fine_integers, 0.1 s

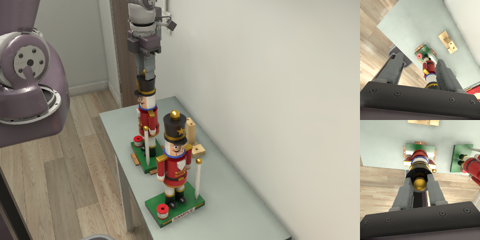R 380 10 338, 0 0 -100, 28 -96 0, 31. L 441 164 360, 1 1 -100, 64 -77 0, 67. Base. Camera 116 -797 780, 34 73 -59, 91 -42 1
38047,1021,33764,31083,4431,6,3113,44137,16357,35972,-29508,-10669,-133,6679,0,0,0

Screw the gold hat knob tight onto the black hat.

38036,1037,33722,31029,4808,-3,3113,44137,16371,35968,-29509,-10670,-130,6679,-2,-2,0
